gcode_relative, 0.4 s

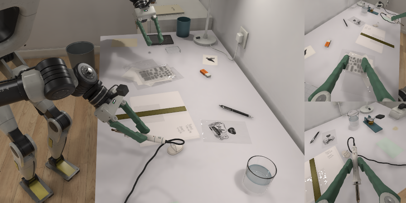R 753 34 112, 65 29 -71, 40 -92 -1, 17. L 453 498 155, 67 -30 -68, -41 -91 0, 44. Camera 1121 -404 708, -47 62 -63, 80 60 0

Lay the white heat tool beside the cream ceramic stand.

T1 G91 G1 X-28.1 Y63.0 Z-1.7 A0.1 B-0.1 C-1.4 S0.2
T2 G91 G1 X0.1 Y-0.1 Z0.0
